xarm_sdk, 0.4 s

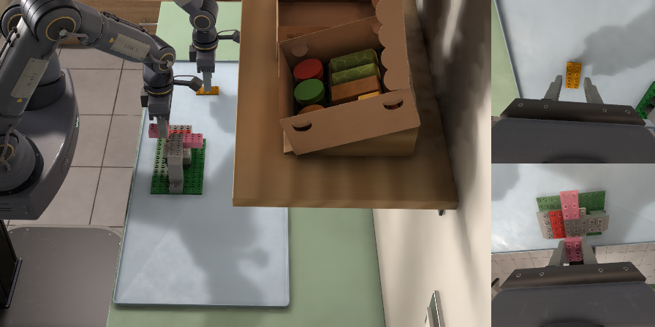R 408 0 141, 0 0 -100, 1 -100 0, 30. L 493 289 44, 0 0 -100, 3 -100 0, 42. Base. Camera 646 -1363 1449, -2 69 -72, 100 2 -1
right.set_servo_cartesian([407.9, -0.2, 141.5, 179.7, 0.0, 0.5])
right.set_gripper_position(236)
left.set_servo_cartesian([493.2, 289.5, 44.1, 179.9, -0.1, 1.5])
left.set_gripper_position(328)
base.move(0.0, 0.0, 0.0)

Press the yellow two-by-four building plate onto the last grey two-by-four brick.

right.set_servo_cartesian([408.2, -0.5, 140.0, 179.8, 0.0, 0.3])
right.set_gripper_position(0)
left.set_servo_cartesian([493.0, 289.3, 44.2, 179.9, -0.1, 1.5])
base.move(0.2, 0.0, 0.0)
